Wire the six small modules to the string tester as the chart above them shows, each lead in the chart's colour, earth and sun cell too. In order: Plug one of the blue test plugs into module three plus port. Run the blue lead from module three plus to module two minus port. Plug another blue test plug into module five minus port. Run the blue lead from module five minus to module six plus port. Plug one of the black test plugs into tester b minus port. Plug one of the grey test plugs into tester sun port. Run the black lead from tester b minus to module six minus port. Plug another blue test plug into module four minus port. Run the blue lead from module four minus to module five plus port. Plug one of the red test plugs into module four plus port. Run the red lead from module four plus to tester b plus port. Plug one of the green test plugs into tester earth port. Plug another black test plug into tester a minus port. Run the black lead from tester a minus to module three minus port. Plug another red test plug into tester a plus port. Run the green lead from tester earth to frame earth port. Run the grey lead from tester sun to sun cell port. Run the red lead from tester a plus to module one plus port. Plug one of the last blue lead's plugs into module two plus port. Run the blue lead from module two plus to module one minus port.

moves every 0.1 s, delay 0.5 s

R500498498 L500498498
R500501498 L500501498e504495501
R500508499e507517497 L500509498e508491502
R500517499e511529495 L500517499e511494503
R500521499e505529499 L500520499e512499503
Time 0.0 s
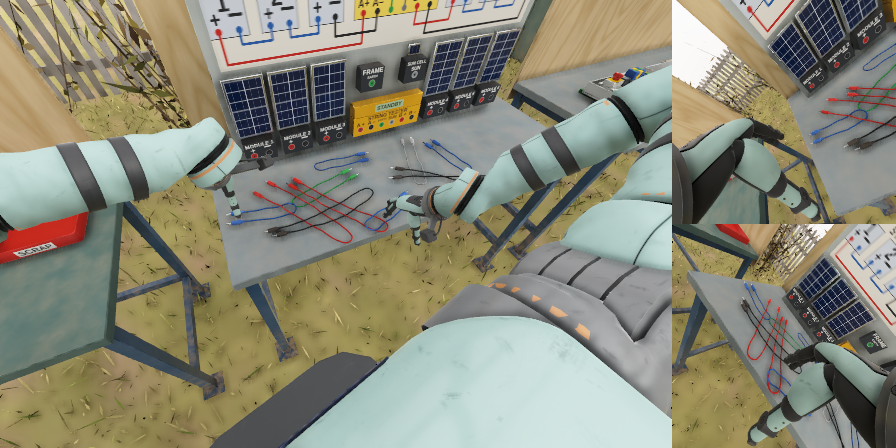C552 R540625349500600500442500581081t513490603i518589604m503590605e601526318 L447601348500600500558500419080t513510603i518411604m503411605e414539273 E464551

R499520499e498521503 L500519499e511502502
R498514499e492509505 L499513499e509501501
R498505499e492501504 L499504498e509496500
Re498500500 Le508494499
hold
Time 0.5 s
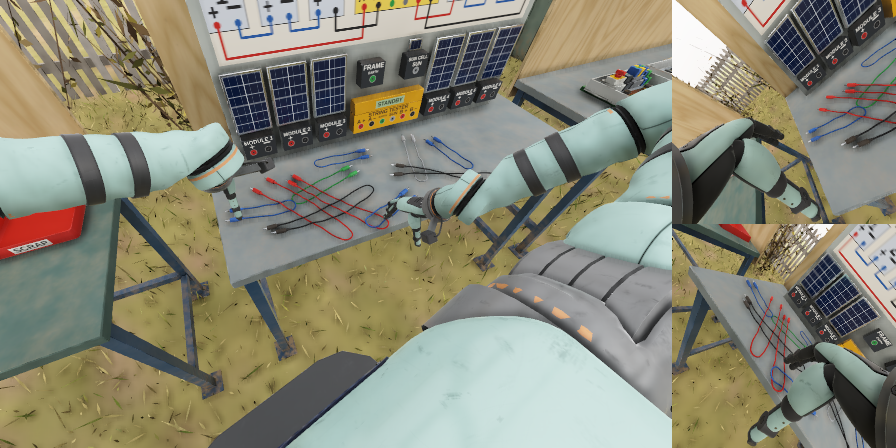C552 R540626348500600499442500581081t513490603i518589604m503590605e604528317 L448602348500600500558500419080t513510603i518411604m503411605e417532273 E464551

hold
L500499498
hold
L501501498500500499500
L506504496499499494500
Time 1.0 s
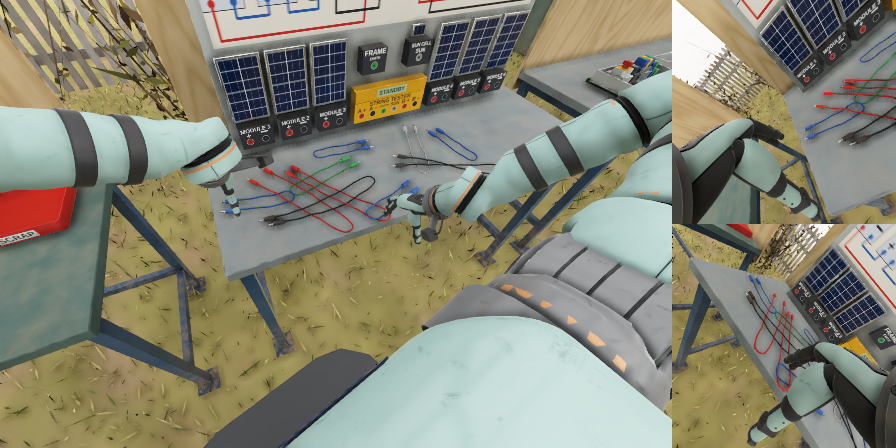C552 R540625348500600500442500581081t513490603i518589604m503590605e602526317 L448600347500600500558500419080t513510603i518411604m503411605e422523272 E464551

L515508492497497487500
L524511488496494480500e493513501
L533513485494492474500e492517501
L542511483492490467500e486526499
L549504482490486459500e482531497
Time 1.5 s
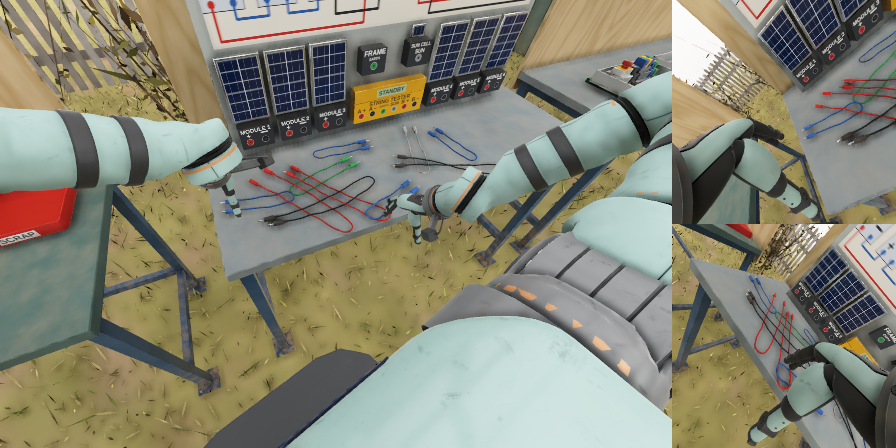C552 R540625348500600499442500581081t513490603i518589604m503590605e602526317 L449601347502600499558498419080t513510603i518411604m503411605e422523273 E464551

L551493483487482453500e481536495
L549479486485479448500e478541491
L542465492483476443500e478545487
L528450500479473439500e479548483
L505439509476470435500e479553477
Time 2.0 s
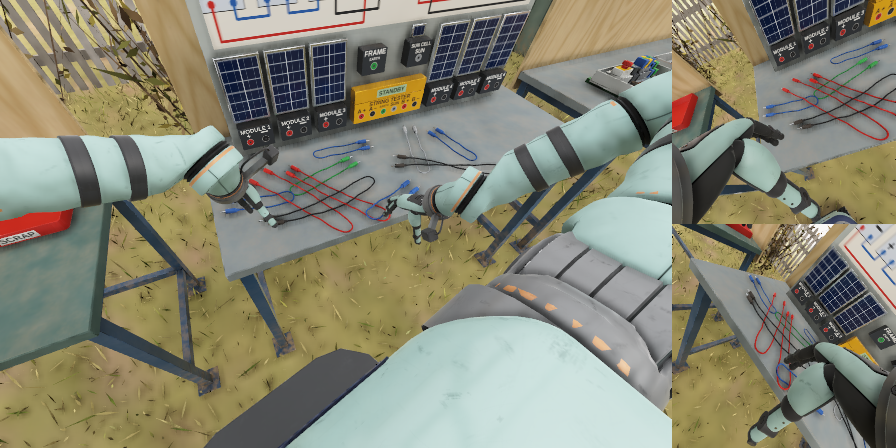C552 R540625348500600500442500581081t513490603i518589604m503590605e602526317 L465607341542591493561466428080t513510603i518411604m503411605e416532273 E464551

L477435517473467432500e480557471
L446438523470466430500e483558465
L414451524468467427500e487558459
L387471518468468426500e491558453
L373493506471469428500e495555448
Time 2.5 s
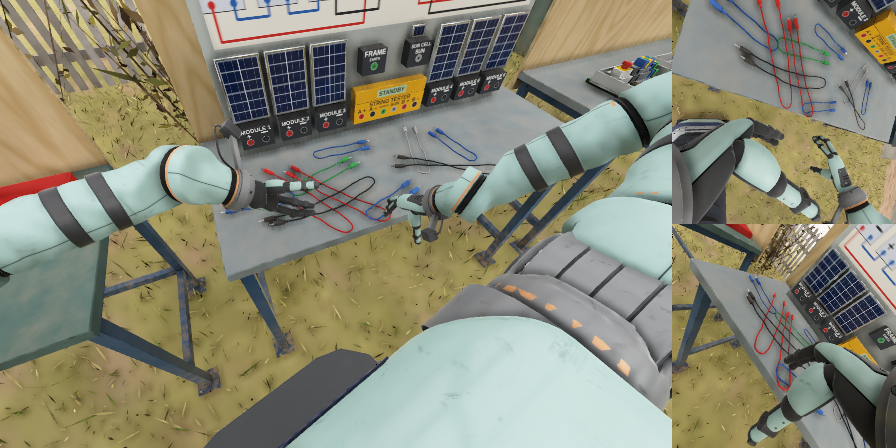C552 R540625348500600500442500581081t513490603i518589604m503590605e602526317 L492586338599500516504404474080t513510603i518411604m503410605e405553267 E464551

L377512490478470437500e501549448
L394525476482471451500
L411537468481473464500e508535453
L416553461476474470500e509529453
L416572450469475471500e508523451
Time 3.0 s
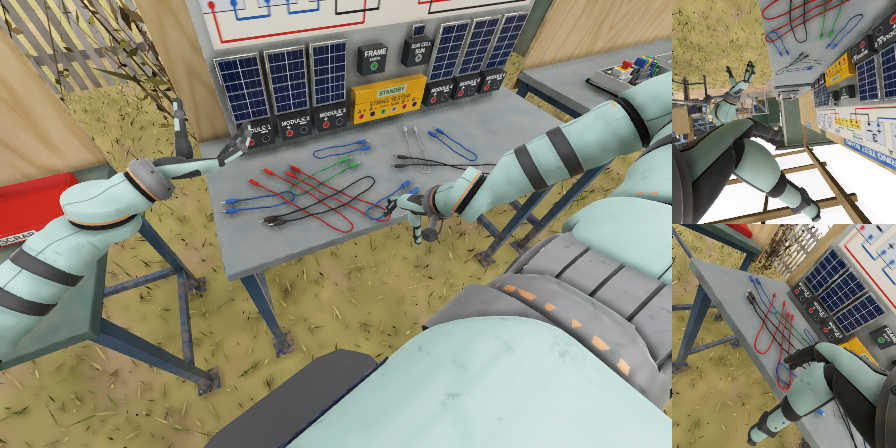C552 R540625348500600499442500581081t513490603i518589604m503590605e603526317 L447560351512444582407465489080t513510603i518411604m503410605e396582247 E464551

L420583437466478469500e507516450
L433584425465481468500e507511451
L452575416467485469500e508507453
L470563413470490470500e508503455
L484549415474494473500e508499458
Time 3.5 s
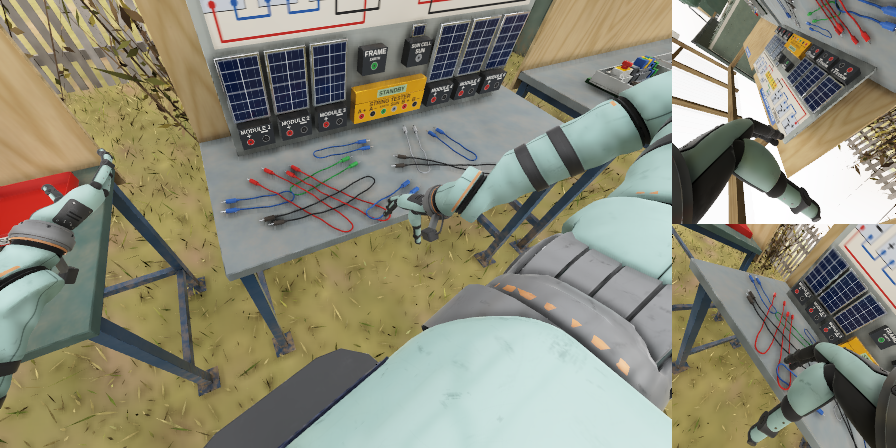C552 R541625348500600499442500581081t513490603i518589604m503590605e602526317 L390583336439502580423522441080t513510603i518411604m503410605e396601219 E464551

R501499499 L495535421478497476500e507496462
L501524427481499479500e506494466
L505515435485501482500e505493470
L506507444488503484500e504492474
L507502453490503487500e503492479
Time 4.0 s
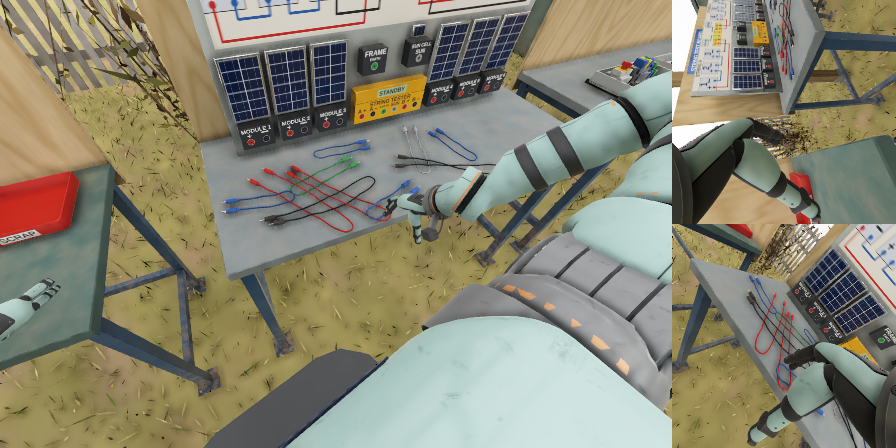C552 R541625348500600500442500581081t513490603i518589604m503590605e603526318 L363626292446575538453511412080t513510603i518411604m503410605e400606192 E464551

L506500462492503490500e503493483
L505498471495503493500e502494487
L504497480496502495500e501496491
L503498489
L501499496499501499500
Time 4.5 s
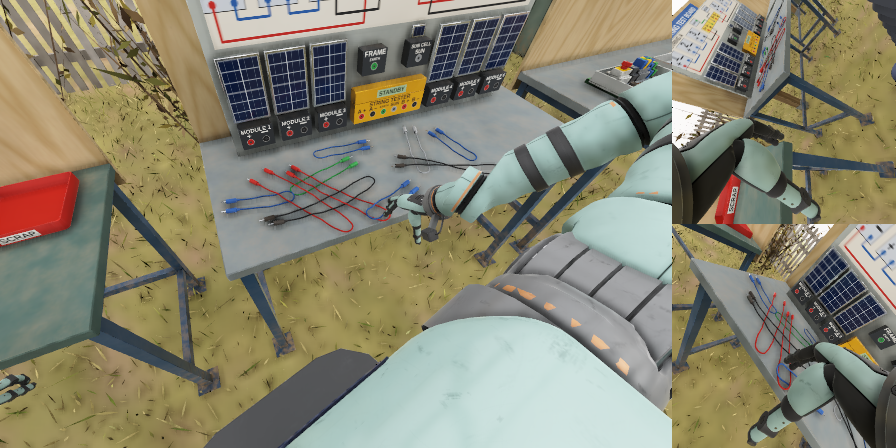C552 R541625348500600500442500581081t513490603i518589604m503590605e603526318 L365637256477596514454502411080t513510603i518411604m503410605e404603174 E464551

L500499499
hold
hold
hold
hold
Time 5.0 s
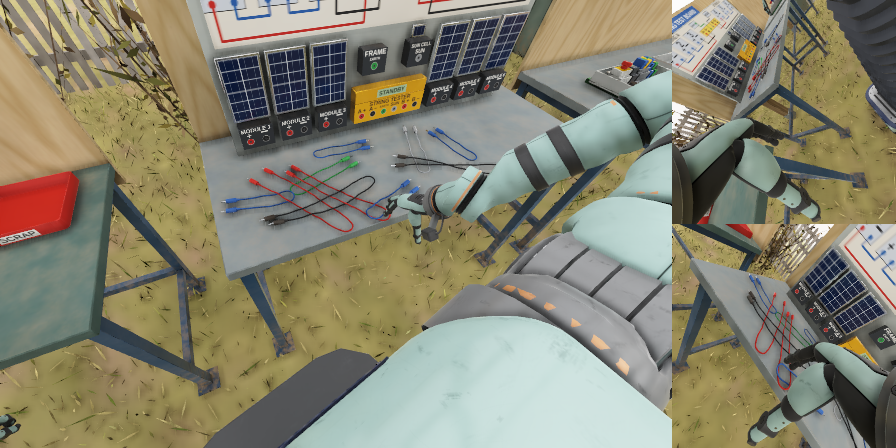C552 R541625348500600500442500581081t513490603i518589604m503590605e602526318 L368636244487599507451500413080t513510603i518411604m503410605e405601167 E464551

L500497499
hold
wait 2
R500499500
R500499504502499499500
R499499510505498498500
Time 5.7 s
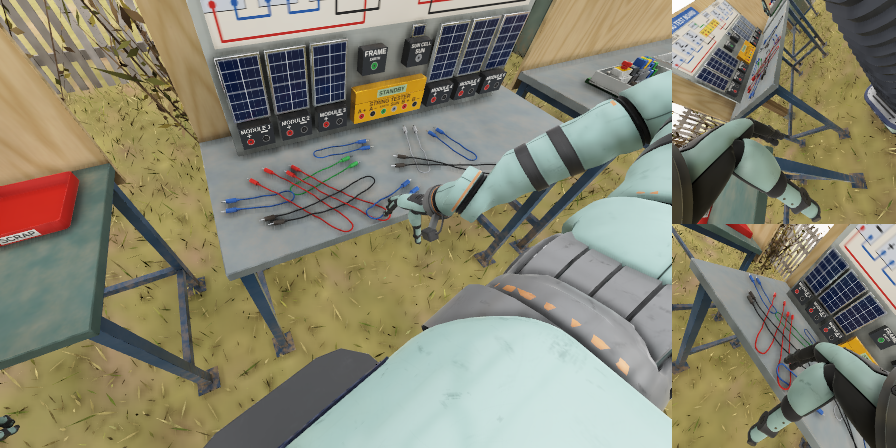C552 R541625348500600500442500581081t513490603i518589604m503590605e602526318 L368636244488599507451500413080t513510603i518411604m503410605e405600167 E464551

R498499517507497496500
R498500522508497493500
R499500526508496491500e510532499
R501501528508494489500e510536498
R503502527506493487500e508542497
R504504523502492486500e505548496
R505506518498490486500e503550494
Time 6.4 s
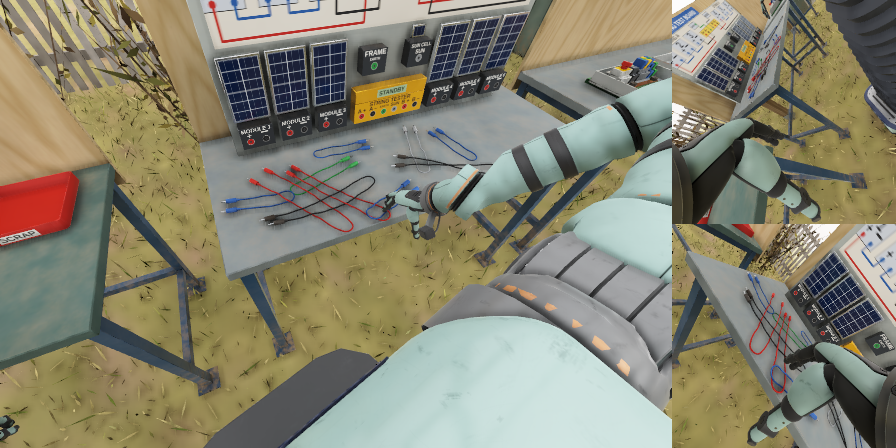C552 R540625353503600506439497579081t513490603i518589604m503590605e604530318 L368636244488599507451500413080t513510603i518411604m503410605e405600167 E464551

R505507511494486487500e499552492
R503510504490481490500e495554490
R500510499488477494500e491552489
R496510494488474499500e487550488
R493509490490472504500e485545487
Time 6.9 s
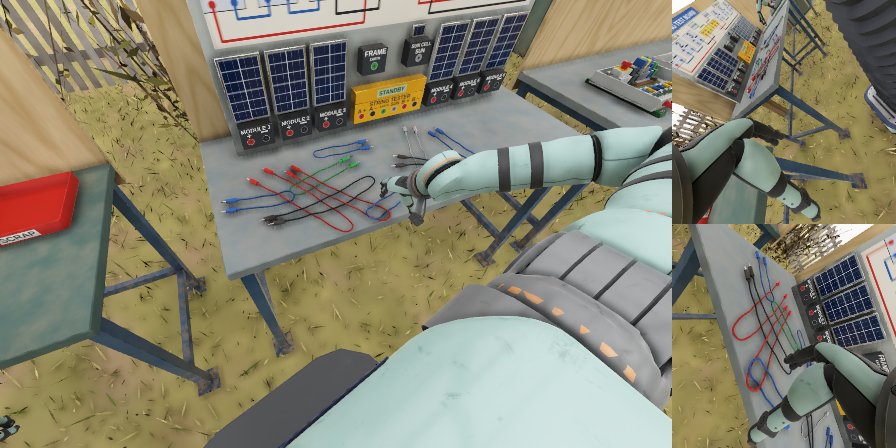C552 R542627368523596518430504572081t513490603i518589604m503590605e609552316 L368636244488599507451500413080t513510603i518411604m503410605e405600167 E464551

R491508489492471509500e484539488
R489506490495472512500e483533489
R489504491498476513500e484528490
R491503492500481512500e486522491
R493502493501486509500e489516493
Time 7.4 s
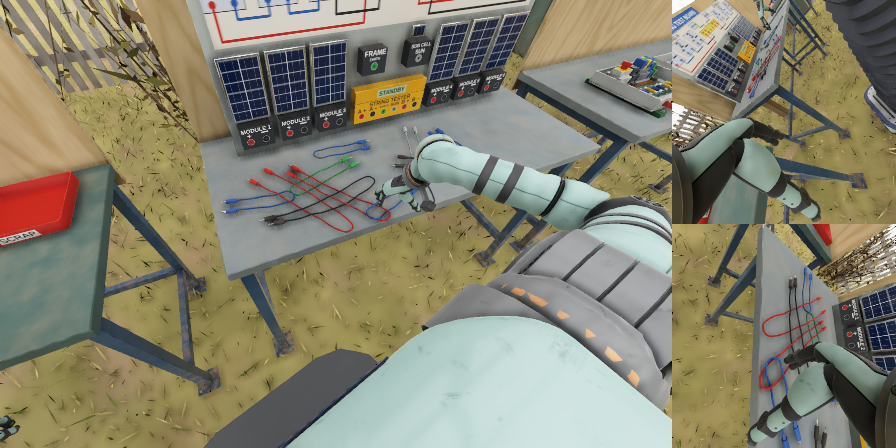C552 R542633369531594511411525538081t513490603i518589604m503590605e605581311 L368636244488599507451500413080t513510603i518411604m503410605e405600167 E464551

R495500496501491506500e493509496
Re497504499
R500499500500499501500
hold
hold
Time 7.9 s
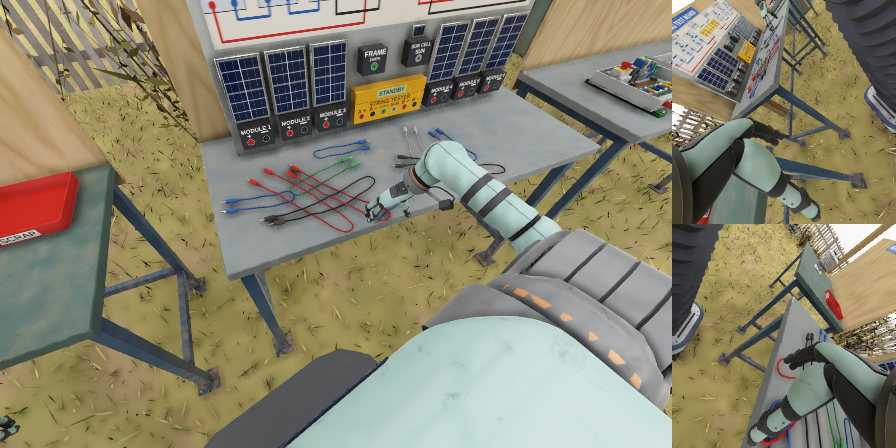C552 R536636364504599513401506490081t513490603i518589604m503590605e597598304 L368636244488599507451500413080t513510603i518411604m503410605e405600167 E464551

hold
R500498499
R501497499
R501497499
hold
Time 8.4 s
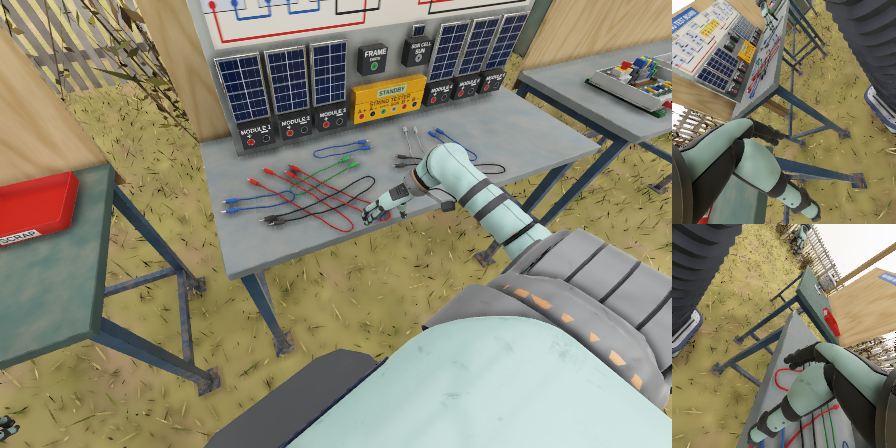C552 R534637364497599513402500482081t513490603i518589604m503590605e595601303 L368636244488599507451500413080t513510603i518411604m503410605e405600167 E464551

hold
E499497
E495479
E489453
E484433
E483433
E488453
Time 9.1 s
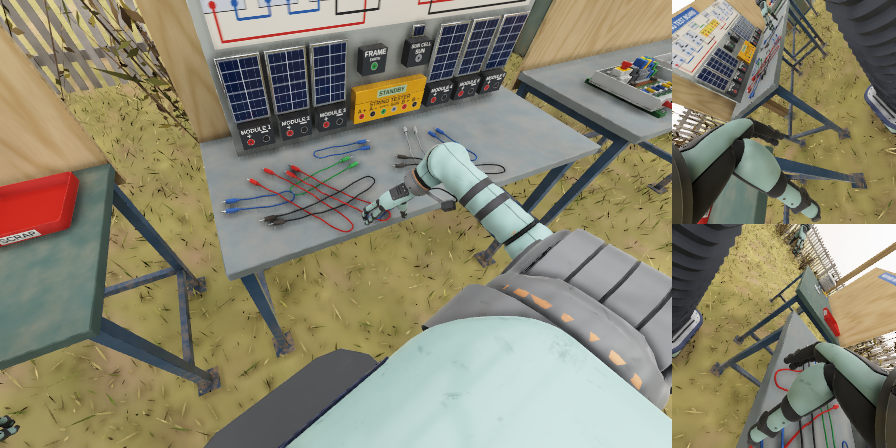C552 R535636363497599514402500482081t513490603i518589604m503590605e595600303 L368636244488599507451500413080t513510603i518411604m503410605e405600167 E464551

hold
hold
hold
hold
hold
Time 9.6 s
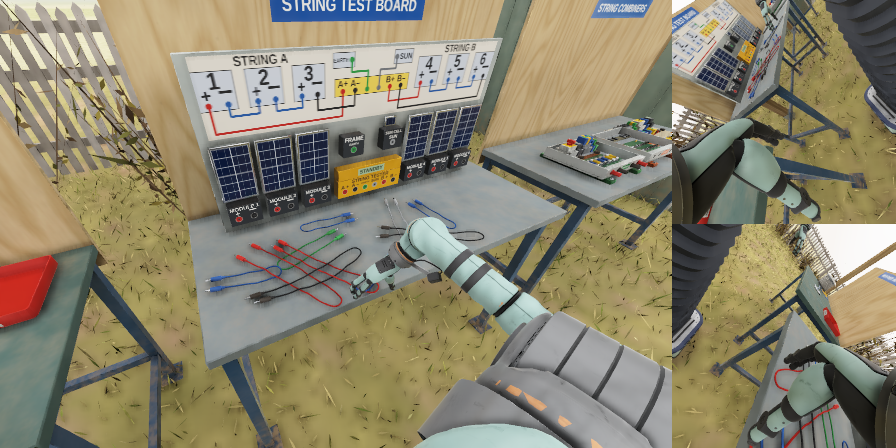C537 R526641362496599513403500475081t513490603i518589604m503590605e590605307 L368641232487599506457500410080t513510603i518411604m503410605e410605157 E461536

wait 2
B503496498
B509490496
B516483493
B521476490
B526469488
B532463486
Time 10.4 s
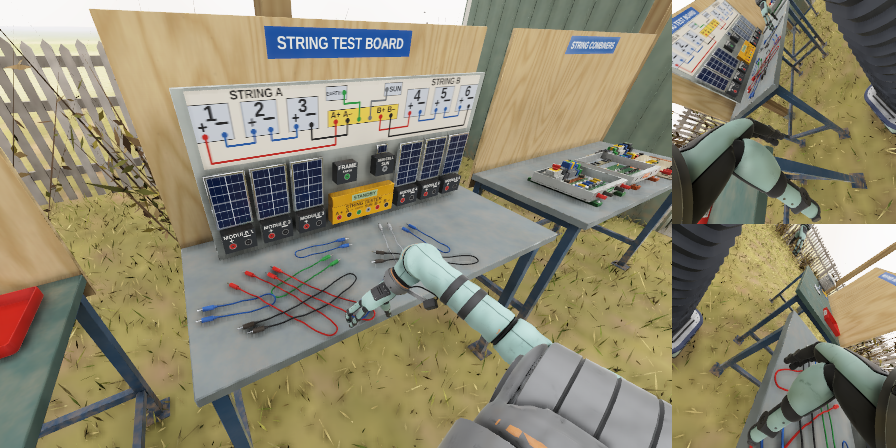C533 R524642362496599513404500473081t513490603i518589604m503590605e589606307 L368642229487599506458500409080t513510603i518411604m503410605e411606156 E460533

B536459483
B538455481
B541452480
B543450480
B544450480
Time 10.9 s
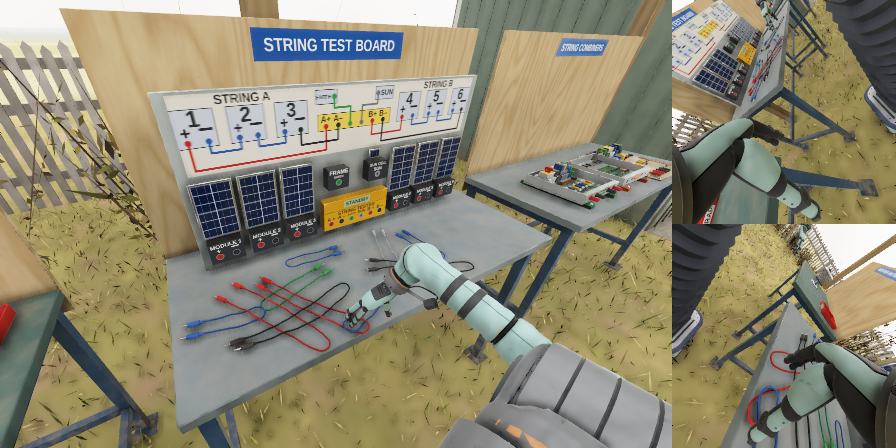C533 R524642363496599514404500474081t513490603i518589604m503590605e590607311 L368643230487599506458500409080t513510603i518411604m503410605e411607161 E460533

B543450480
B542451480
B540453481
B537457482
B534461484
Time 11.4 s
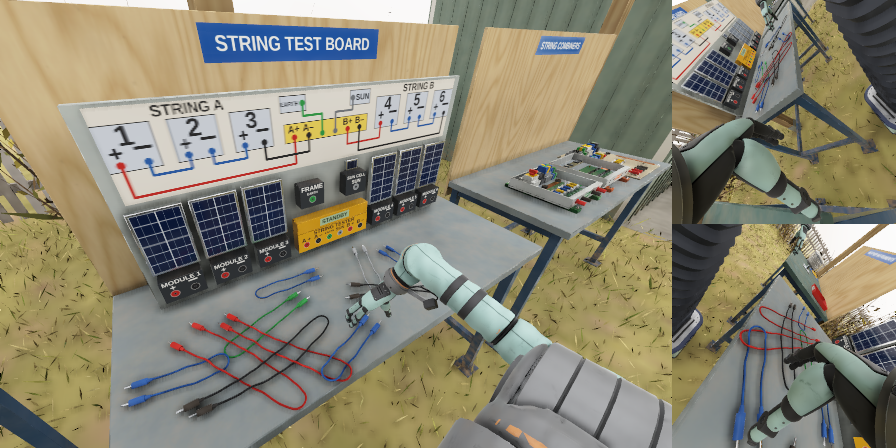C533 R524642362496599513404500473081t513490603i518589604m503590605e589607308 L368643229487599506458500409080t513510603i518411604m503410605e411606156 E460533

B530466486
B524472489
B518479492
B513486494
B506493497
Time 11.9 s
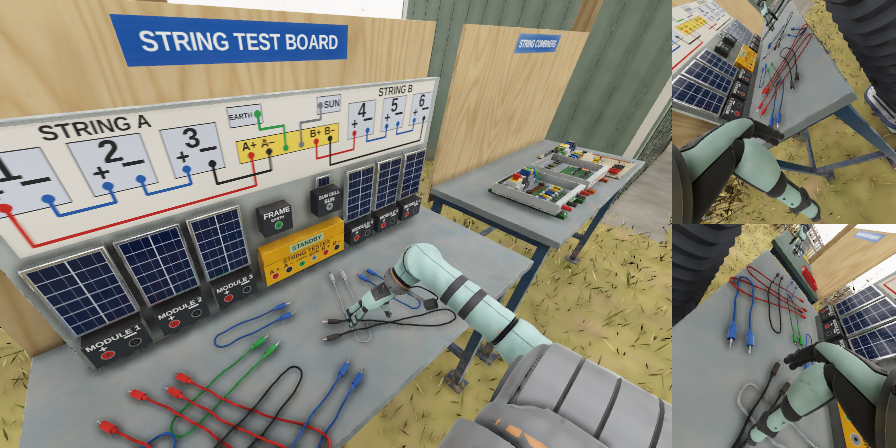C534 R524643361496599513404500473081t513490603i518589604m503590605e589606306 L368642229487599505458500409080t513510603i518411604m503410605e411606154 E460533

hold
hold
hold
hold
hold
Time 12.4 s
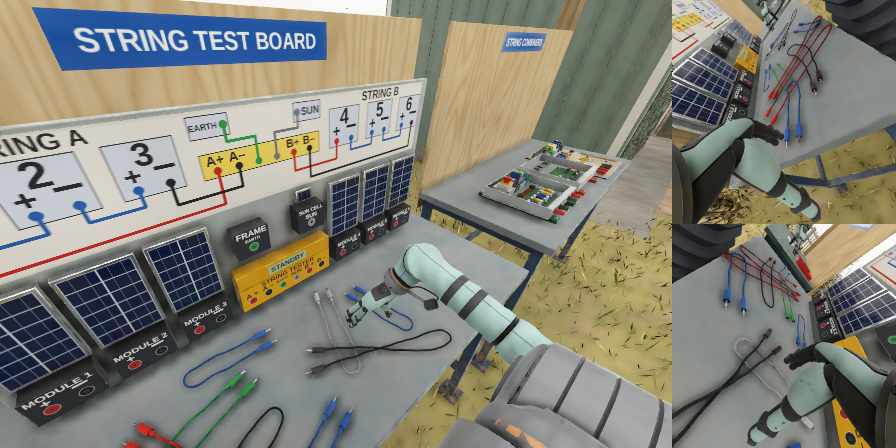C534 R524643361496599513404500473081t513490603i518589604m503590605e589606305 L367642228487599505458499409080t513510603i518411604m503410605e411606153 E460533

hold
hold
hold
hold
E510506
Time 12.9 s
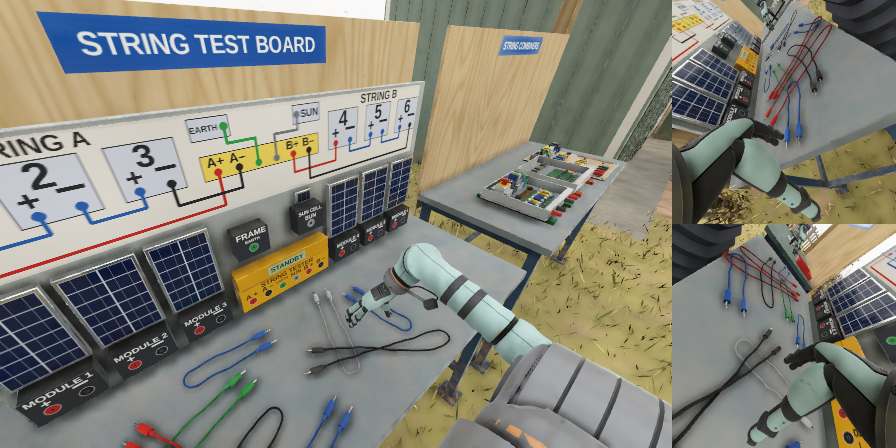C533 R524642362496599513404500473081t513490603i518589604m503590605e589607308 L368643229487599506458500409080t513510603i518411604m503410605e411606157 E460533

E535519
E568536
E597551
E613559
E611558
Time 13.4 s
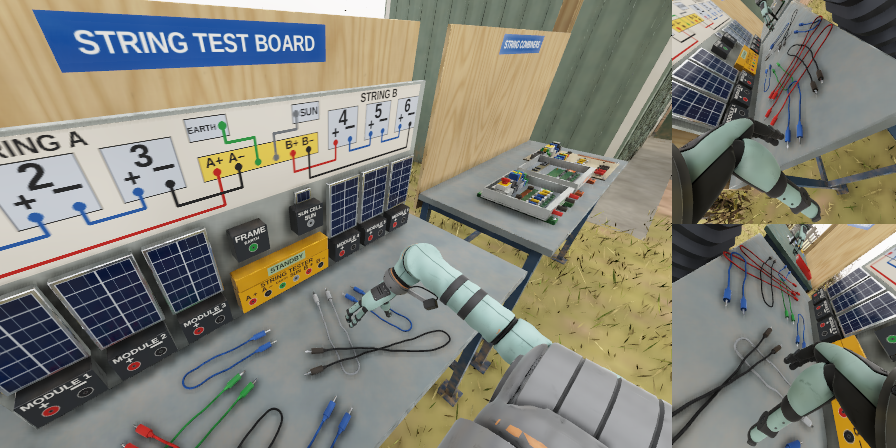C533 R524642362496599513404500473081t513490603i518589604m503590605e589606307 L368642229487599506458500409080t513510603i518411604m503410605e411606156 E460533

E592548
E558531
hold
hold
hold
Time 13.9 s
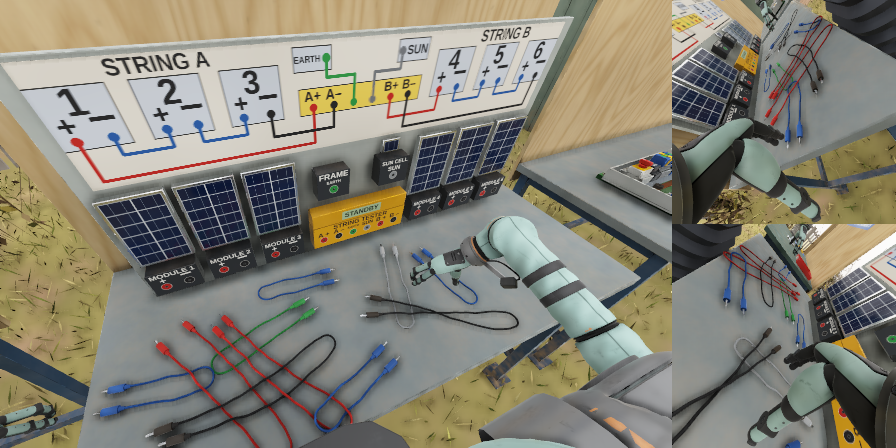C545 R570639347501599514401500510081t513490603i518589604m503590605e611603272 L377639280490599510428500431080t513510603i518411604m503410605e390603196 E481544

hold
hold
hold
R497497502500506500500t500502501i500498501m500498500
R493495506501514500500t500507501i500493501m500492500
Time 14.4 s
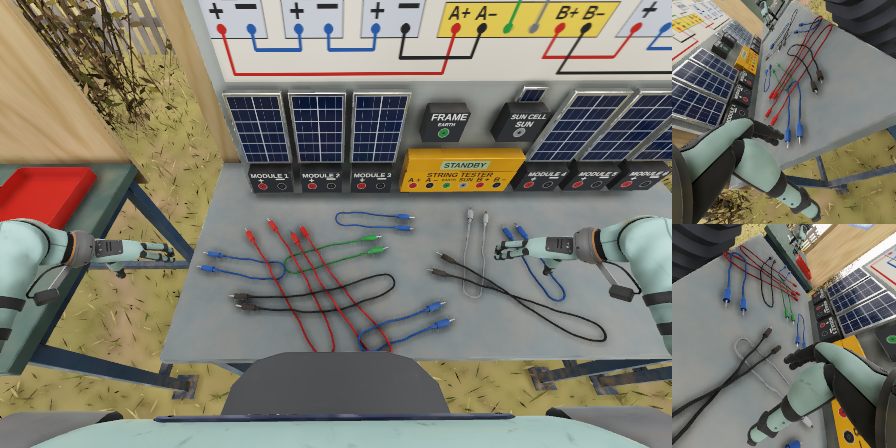C555 R604636321506599513409500542081t513490603i518589604m503590605e619600237 L399636320494599513410500457080t513510603i518411604m503410605e385600236 E500554

R482492514501520500500t500511501i500489501m500488500
R471490523501523500500t500512500i500488500m500488500e488513512
R464489530501522500500t500512500i500489500m500488500e484515522
R462490532502520501500t500512500i500489500m500488500e482515528
R462492533502518501500t500514500i500488500m500488500e478515532
R462494532501517500500t500513500i500489500m500488500e474514535
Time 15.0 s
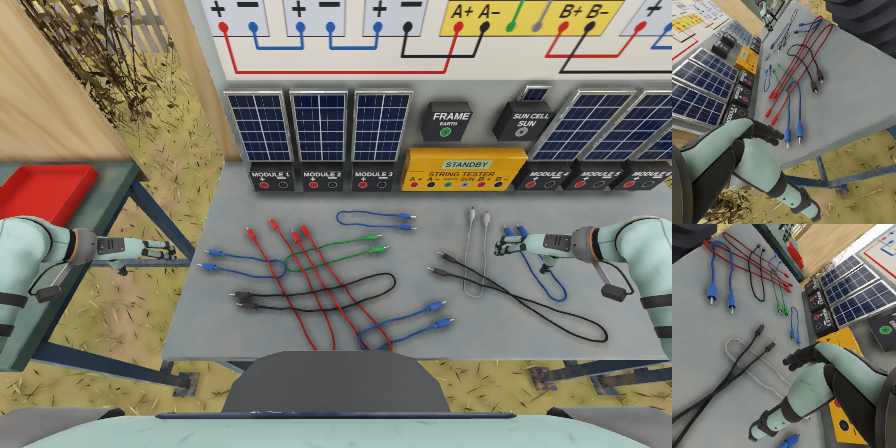C555 R602634323507599512416500555077t513494604i518584606m503584605e618600236 L399635320494599513409500458080t513510603i518411604m503410605e385599236 E500554

R461495532501517500500t500505500i500498500m500498500e470513536
R461497532501517500500t501517496i500489497m500494498e465512536
R462500532501517500500t500502500i500497500m500497500
R462503532502518500500t501507498i500493499m500496499
R463509531501519499500t502518494i499486496m500492498
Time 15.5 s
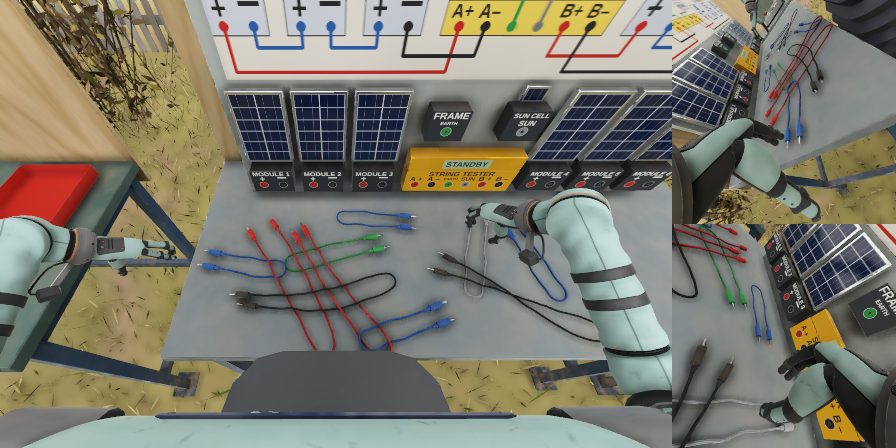C555 R582630340511599510444498583039t513514605i518565606m503565605e609608249 L399635320494599512409500458080t513510603i518411604m503410605e385599236 E500554

R465515529501520499500t500496501i500502501m500500501
R471523524501522499500m500502501
R478529517501521499500i501509502e470499514
R488526509502515500500t499494501e488497509
R497519502501510500500e497498504
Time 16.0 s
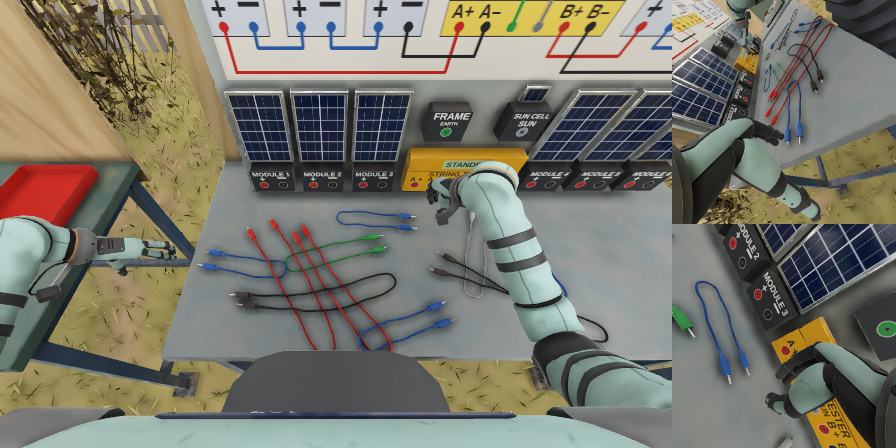C555 R561631358514599507475497597019t513525603i518555604m503558604e590614268 L399636320494599512409500458080t513510603i518411604m503410605e385599236 E500554

R502509499
hold
hold
R501500499
R501501499
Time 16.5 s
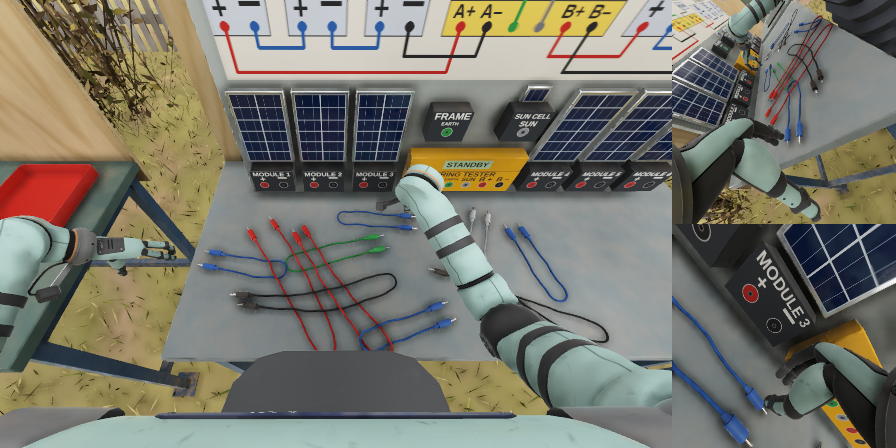C555 R549643369518598503509496599026t513520604i518558605m503559605e572613278 L400636320494599512409500458080t513510603i518411604m503410605e386599236 E500554

R501505499500501499500
R501510498
R501514498500501499500
R501515499
R501513499
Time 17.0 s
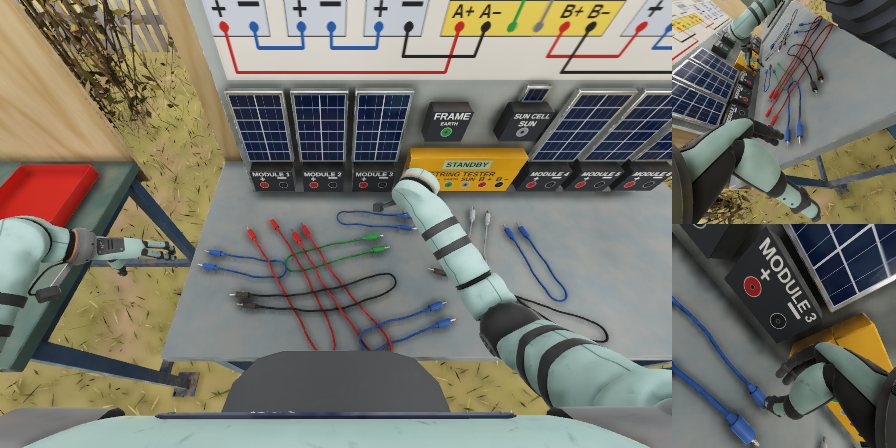C555 R549645369518598502511496599026t513520604i518559605m503559605e572613279 L399636320494599512409500458080t513510603i518411604m503410605e385599236 E500554

R501509499
R501506499
R501503499
hold
hold
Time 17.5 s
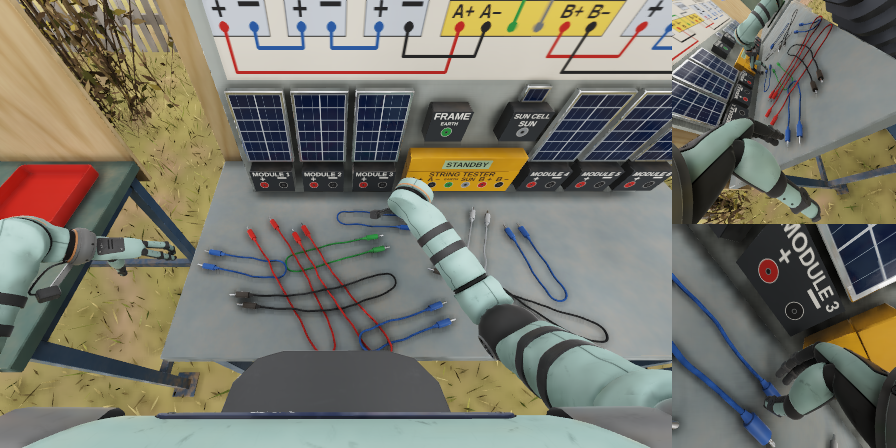C555 R549652369519598502513496599026t513520604i518559605m503559605e571614278 L399636320494599513409500458080t513510603i518411604m503410605e385599236 E500554

hold
Rt501504500i500496500m500496500
hold
Ri500496500m500496500
Rt501505500i500496500m500495500
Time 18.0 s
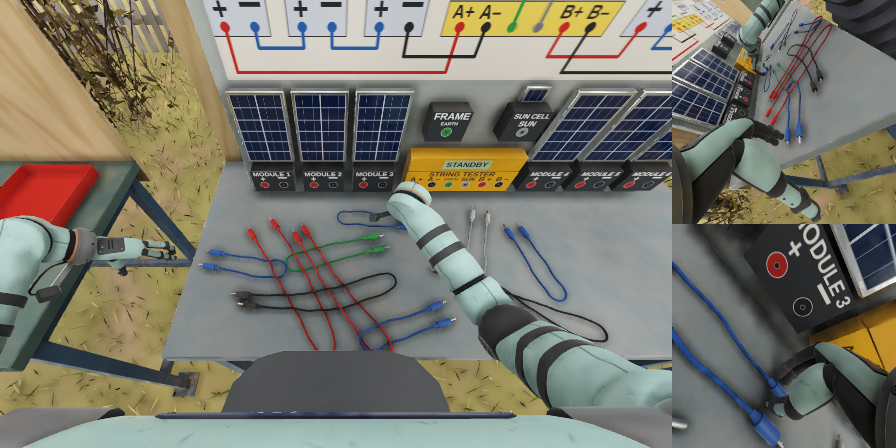C555 R549654369519598502513496599026t512520604i518559605m503559605e572614279 L400636321494599513409500458080t513510603i518411604m503410605e386599236 E500554

Ri500496500
Rt501504500i500495500m500495500
Rt501505500i500495500m500495500
Rt501505500i500495500m500495500
Rt501506500i500495500m500495500
Rt501501500i500495500m500501500
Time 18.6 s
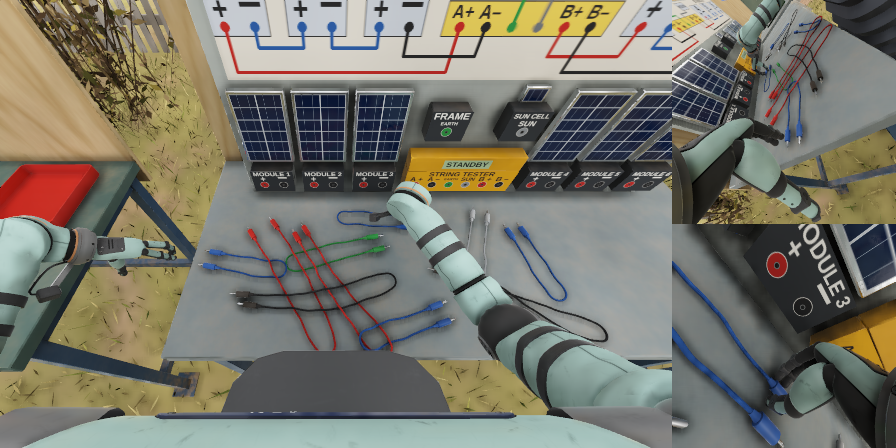C555 R549654369519598502513496599018t512523604i518553605m503553605e571614279 L400636321494599513409500458080t513510603i518411604m503410605e386599237 E500554

R502503499t502509498i499495498m500498499
Rt502516495i499491496m500495497
Rt503522492i499488494m500493496
hold
Ri499488495m501493497
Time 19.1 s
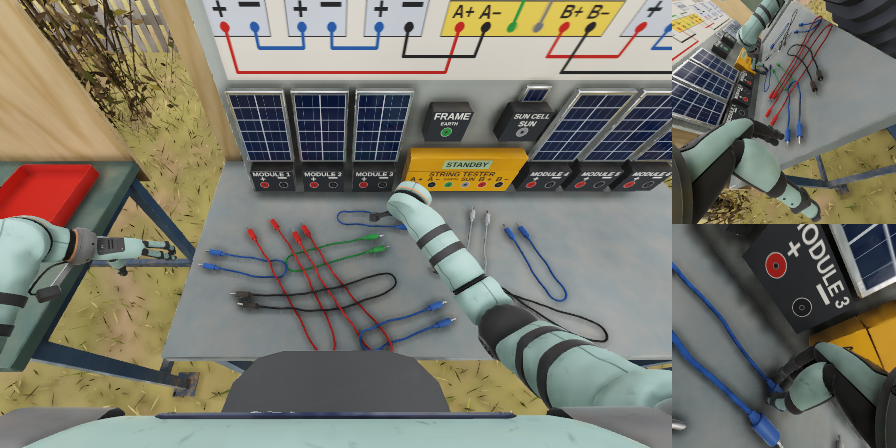C555 R549654369519598502513496599011t512525605i518548606m503548606e571614279 L400636321494599513409500458080t513510603i518411604m503410605e385599236 E500554

hold
R502500500
R502495500
R502487497500497500500
R500477493500491500500t502514496i500490497m500494498
R497473489500484500500
R494474486500478500500t502515495i500490496
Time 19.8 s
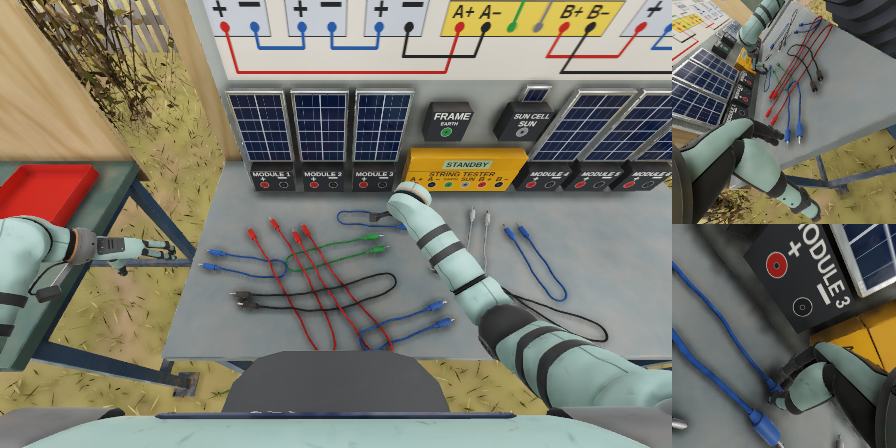C555 R549654369519598502513496599008t511527605i517547605m504548605e572614279 L400636321494599513409500458080t513510603i518411604m503410605e386599236 E500554

R491478485499475500500t502518494i499489495m500493497e525495497
R488481487499474500500t502520493i499488495
R484484490499473501500t502521493
R481487491499473501500t503521492i498488495
R480489493499474500500
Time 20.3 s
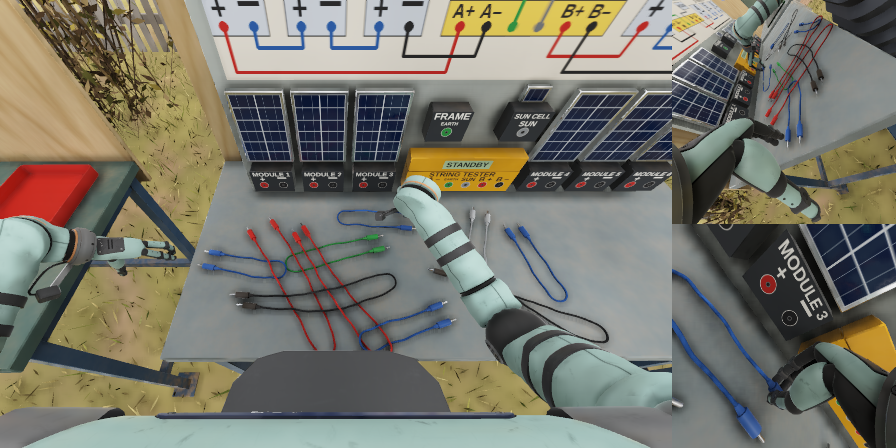C555 R548646366519598504499496600009t512526605i518547606m504548606e575614276 L399636320494599512409500458080t513510603i518411604m503410605e385599236 E500554

R479491495499474500500
R479493497498474501500
R479496499498473500500
R481498502499473500500
R482500505499474501500
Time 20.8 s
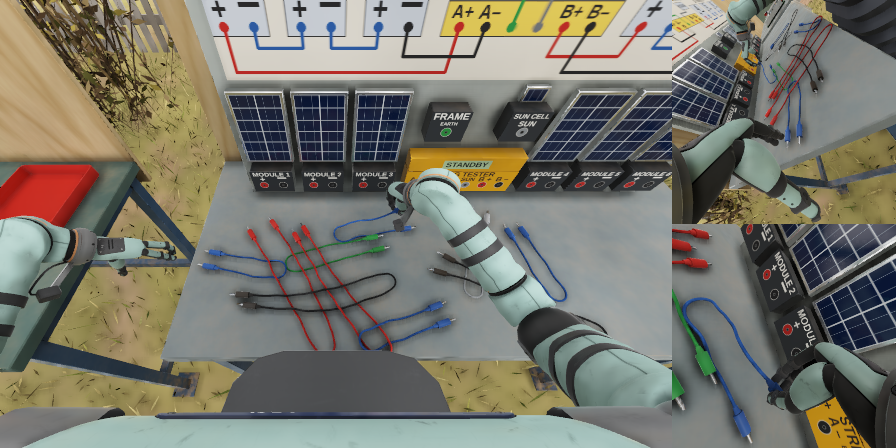C555 R540637360515598512452497588008t512527605i519547606m503547606e586611277 L399636320494599512409500458080t513510603i518411604m503410605e385599236 E500554

R484501507499474501500
R487502509500474500500t502520493m501492496
R491503512500475499500e481488521
R495504515499476499500
R497503514500482500500
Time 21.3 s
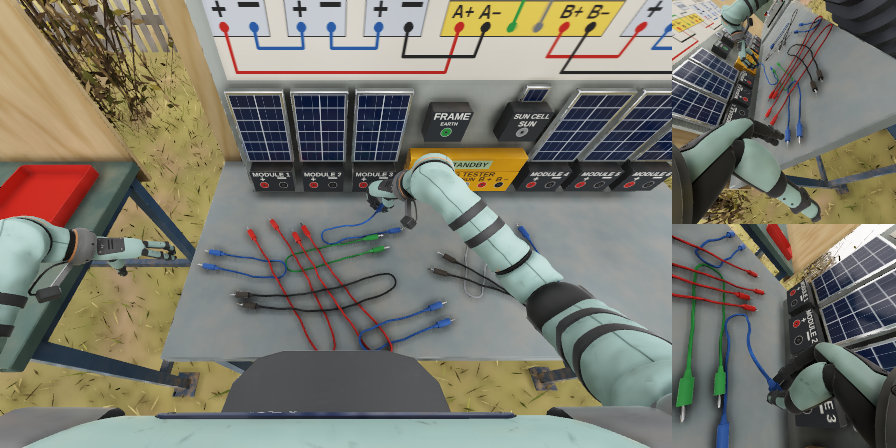C555 R529635359510598516418499557008t512527605i517548606m503547606e588604285 L399636320494599513409500458080t513510603i518411604m503410605e385599236 E500554

R499500510501492500500
R501499505
R502498501500500500500t501517494i500489495m500494497
Rt500514495i500490496
hold
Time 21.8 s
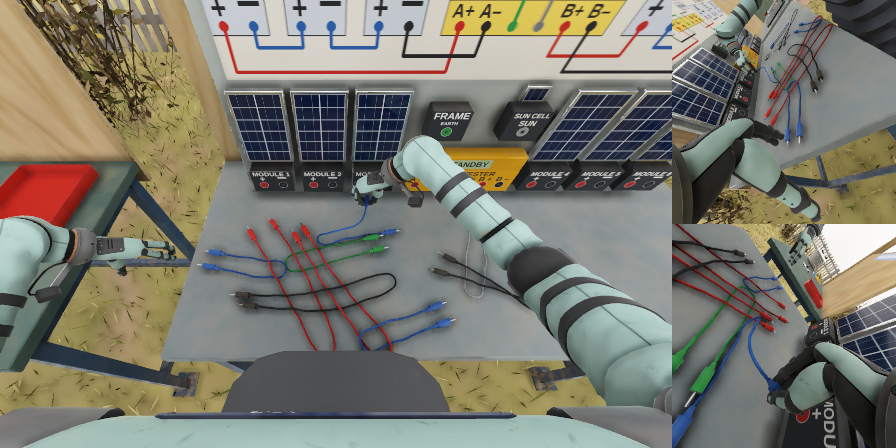C555 R521637366501599517400500507008t512527605i517548606m504547605e580596297 L399635320494599513409500458080t513510603i518411604m503410605e385599236 E500554

Ri500491497
Rm500495498
hold
R502499499
hold
